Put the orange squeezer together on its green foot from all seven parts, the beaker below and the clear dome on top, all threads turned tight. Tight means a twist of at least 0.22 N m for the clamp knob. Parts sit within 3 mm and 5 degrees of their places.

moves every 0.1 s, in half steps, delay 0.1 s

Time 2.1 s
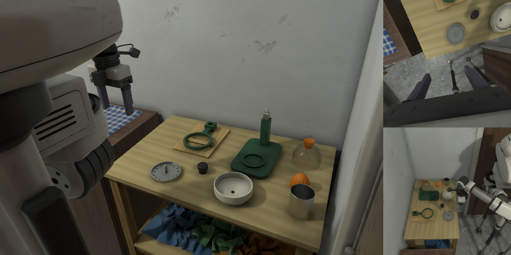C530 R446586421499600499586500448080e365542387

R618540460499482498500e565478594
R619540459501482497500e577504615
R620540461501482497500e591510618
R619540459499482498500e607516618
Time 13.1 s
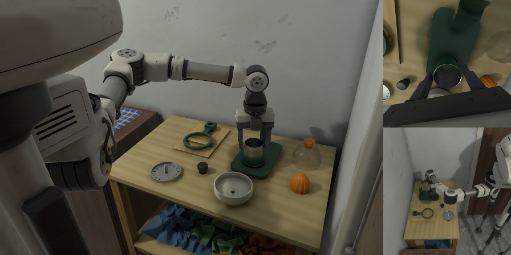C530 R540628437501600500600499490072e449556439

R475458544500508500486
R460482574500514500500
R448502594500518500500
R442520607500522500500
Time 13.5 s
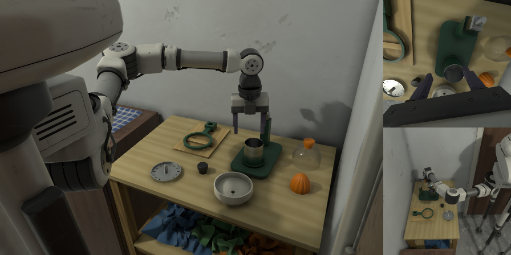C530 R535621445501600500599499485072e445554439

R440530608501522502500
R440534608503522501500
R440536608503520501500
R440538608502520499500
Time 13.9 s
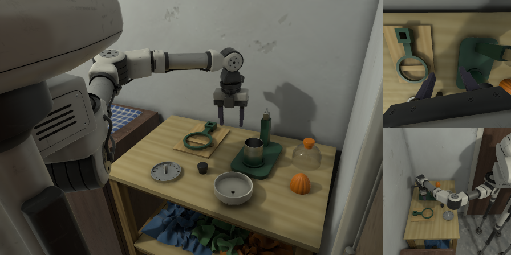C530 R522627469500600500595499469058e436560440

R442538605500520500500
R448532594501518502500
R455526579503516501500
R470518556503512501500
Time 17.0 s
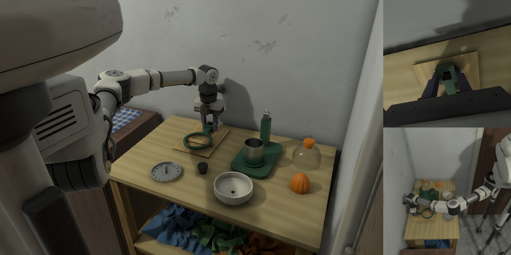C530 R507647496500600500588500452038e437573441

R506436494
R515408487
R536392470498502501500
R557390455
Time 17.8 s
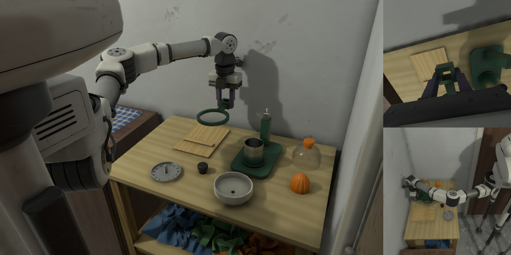C530 R527613481500600500587500451038e447555439

R601442419500504500500
R599446423500504500500
R589460430
R575476441498502501500
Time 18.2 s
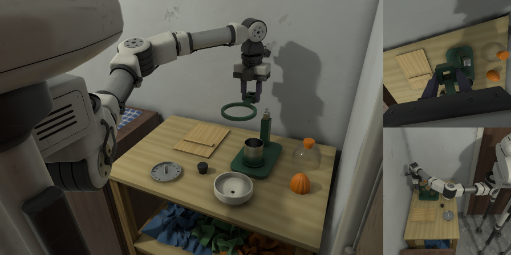C530 R545604467500600500586500449038e458551437

R549498460
R525514479
R509516495
R502506499
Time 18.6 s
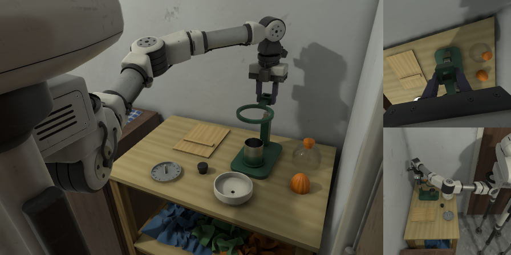C530 R554604460500600500586500448038e467551434

R500498500
hold
hold
R500512500499500498500
R500528500501500497500
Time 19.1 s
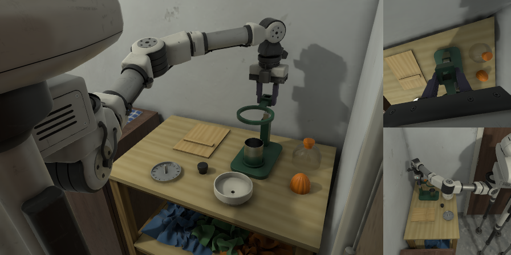C530 R554604460500600500586500448038e467551434

R500542500
R500546500
R500544500
R500536500
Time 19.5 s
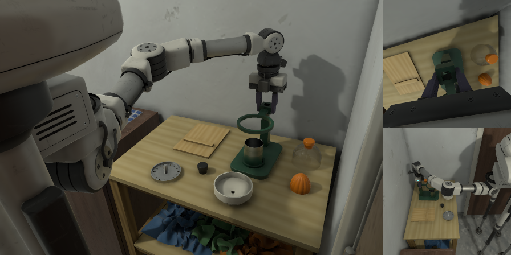C530 R554614460501600501586499448038e466556436

R498530501
R500522500
R498512501
hold
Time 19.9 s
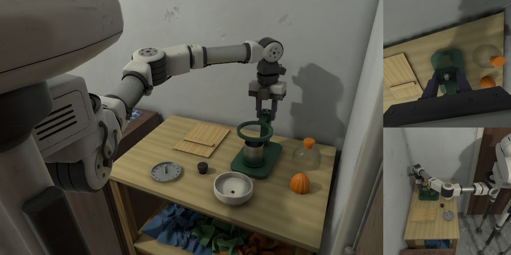C530 R554619460501600501586499448038e466558436

hold
R498500501500500500512
hold
hold
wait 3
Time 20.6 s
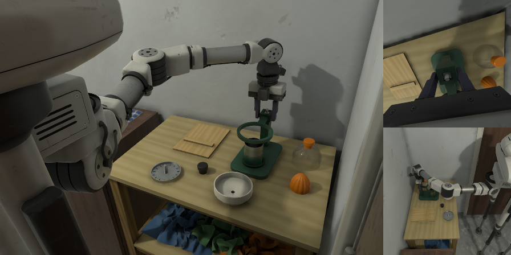C530 R554619460501600501586499448050e466558436

R502498499
hold
hold
hold
R499488498
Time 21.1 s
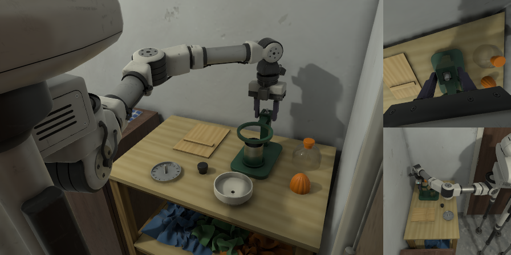C530 R554618460501600501586499448050e466558436

R499472498
R500442500
R497420499
R486410492500492500500
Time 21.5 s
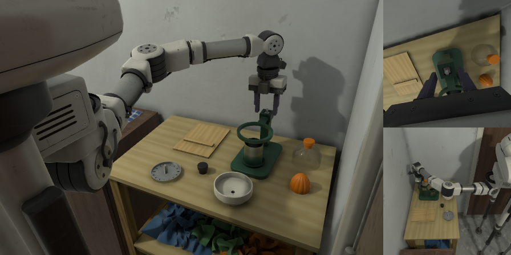C530 R554608460501600501586499448050e466553435

R468416484500482500505
R443442473498466501500
R425472462498454501500e417460504
R412504456498446501500
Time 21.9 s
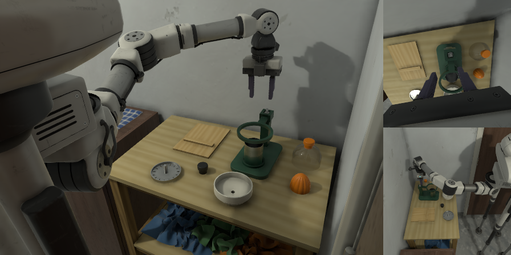C530 R546596456501600501593499463050e460547435

R411522454498444501500
R409536453497442499500
R409544453497444499500e404520505
R410548455497444499500e407528503
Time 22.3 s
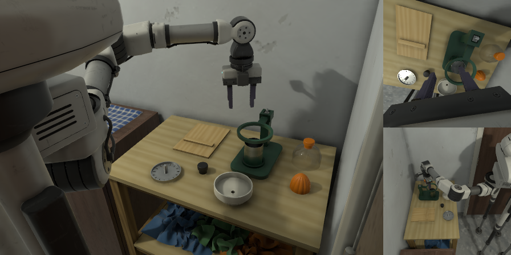C530 R526602446501600501600499505055e435543436

R412552456498446501500
R415556457498446501500
R416564458498448501500
R423578463498452501500
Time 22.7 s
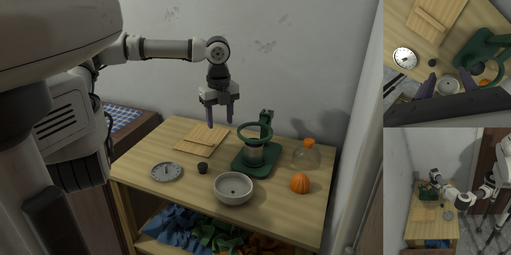C530 R509613437501600501591499541055e418545434

R433588467498458501500
R451592475498470501500
R467588482497480499500
R483568491498490501500
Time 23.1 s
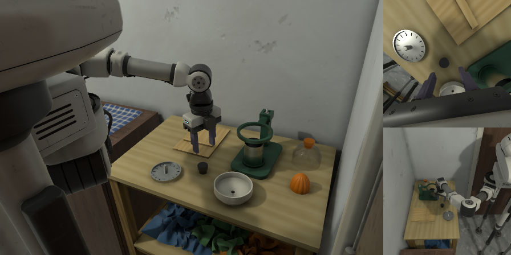C530 R499629432500600500580500560055e411549432

R494544497500496500500
R500520500
hold
hold
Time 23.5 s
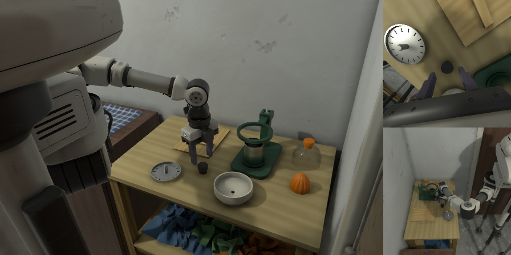C530 R497637431500600500578500562055e410554433

hold
R501508502
R501522502
R499540503
R499550503
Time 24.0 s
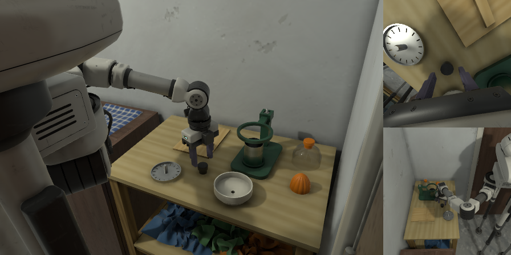C530 R497639431500600500578500562055e410555433

R498546501
R500534500
R500516500
hold
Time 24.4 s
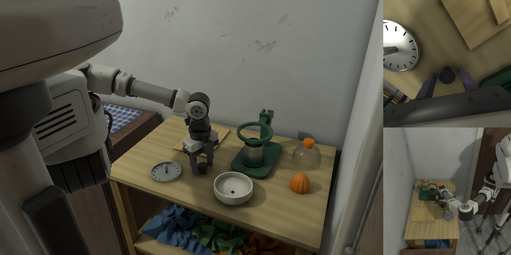C530 R497648431500600500578500562055e412560435

hold
R500500500500500500469
hold
hold
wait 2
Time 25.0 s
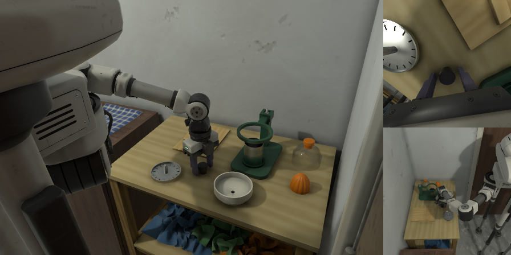C530 R497648431500600500578500562038e412560435

hold
hold
hold
R500486500
R500468500
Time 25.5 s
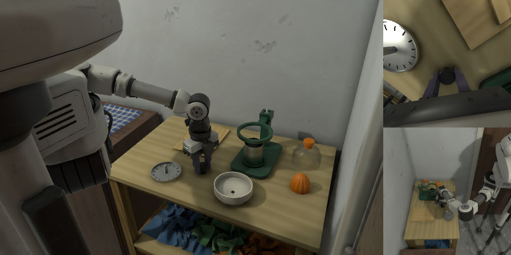C530 R497648431500600500578500562034e412560435

R504436502500498500500
R507408505500494500500
R519384510500486500500
R532378516498476501500
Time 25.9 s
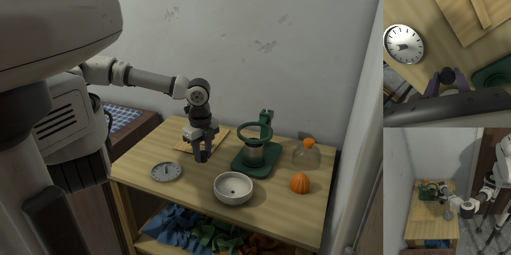C530 R498634432500600500577500564034e411553433

R551386524498464501500
R566400531500456500500e555472508
R578420538500448500500e570498517
R585438543499442498500
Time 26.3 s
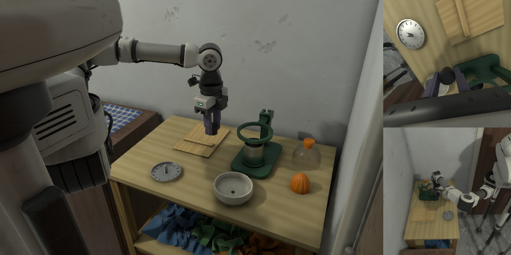C530 R511610438500600500554500584034e421544434

R591456547499436498500
R595468549500434500500
R595476549500434500500
R593478550502434499500
